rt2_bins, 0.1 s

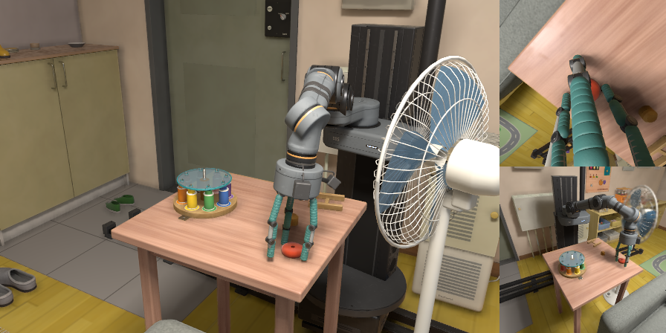R 719 184 20, 13 -4 -99, 21 -98 7, 70. Base. Camera 1428 682 550, -71 -61 -36, -65 76 0

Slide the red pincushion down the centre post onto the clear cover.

0 128 128 128 128 128 128 140 128 128 128
